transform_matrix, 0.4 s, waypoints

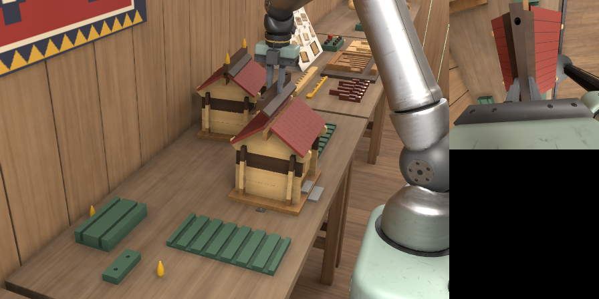R 453 -322 319, 0 0 -100, -100 0 0, 18. Base. Camera 73 950 787, 34 -83 -45, -92 -39 1
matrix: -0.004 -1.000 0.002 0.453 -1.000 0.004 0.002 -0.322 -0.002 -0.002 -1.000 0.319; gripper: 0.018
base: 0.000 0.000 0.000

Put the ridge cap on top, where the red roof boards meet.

matrix: -0.006 -1.000 -0.001 0.436 -1.000 0.006 0.000 -0.343 0.000 0.001 -1.000 0.295; gripper: 0.000
